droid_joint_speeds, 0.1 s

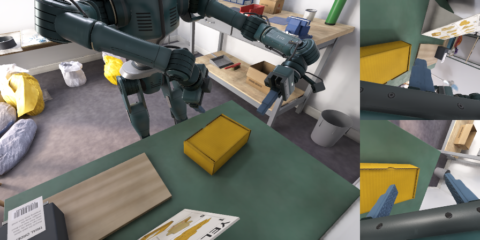R joints 104 28 -117 84 -35 57 -3, 476 -26 203, -22 58 -78, -52 61 60, 90. L joints 74 22 -64 50 -68 68 -158, 642 57 218, 12 -79 -60, 4 -60 80, 0. Torso joints 440. Base. Camera 890 -380 580, -63 39 -67, 54 84 -1

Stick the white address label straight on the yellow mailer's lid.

[-0.40, 0.71, 0.13, 0.09, 1.00, -0.22, 1.03, 0.18, 0.00, 0.00, 0.00, 0.01, 0.00, 0.00, 0.00, 1.00, 0.000, 0.000, 0.000, 0.00]
